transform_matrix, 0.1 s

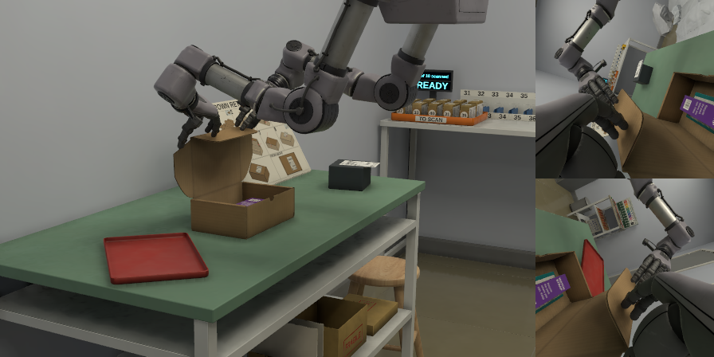R 542 -116 1087, 49 34 -80, -25 94 24, 70, tips 15 8 125, 25 96 125, 5 89 125, -11 40 65, -27 38 59. L 543 114 1088, 49 -33 -80, 26 94 -23, 82, tips 15 2 124, 25 -97 125, 5 -94 125, -11 -40 66, -27 -38 59. Base. Camera -538 1656 1379, 49 -85 -21, -87 -50 0
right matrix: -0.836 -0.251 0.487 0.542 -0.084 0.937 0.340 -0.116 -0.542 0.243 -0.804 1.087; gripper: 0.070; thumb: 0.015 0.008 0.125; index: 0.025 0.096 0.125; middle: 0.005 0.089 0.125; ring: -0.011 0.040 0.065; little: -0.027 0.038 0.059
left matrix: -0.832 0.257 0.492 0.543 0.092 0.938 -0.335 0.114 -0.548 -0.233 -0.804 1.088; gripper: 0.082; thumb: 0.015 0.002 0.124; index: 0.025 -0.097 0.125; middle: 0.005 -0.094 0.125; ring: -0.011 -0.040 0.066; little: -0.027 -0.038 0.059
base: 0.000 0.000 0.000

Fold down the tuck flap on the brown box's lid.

right matrix: -0.816 -0.278 0.506 0.544 -0.169 0.953 0.251 -0.124 -0.552 0.119 -0.825 1.088; gripper: 0.076; thumb: 0.015 0.000 0.124; index: 0.025 0.093 0.125; middle: 0.005 0.094 0.125; ring: -0.011 0.040 0.066; little: -0.027 0.038 0.060
left matrix: -0.814 0.279 0.509 0.544 0.170 0.953 -0.251 0.121 -0.555 -0.118 -0.823 1.089; gripper: 0.079; thumb: 0.015 0.001 0.124; index: 0.025 -0.093 0.126
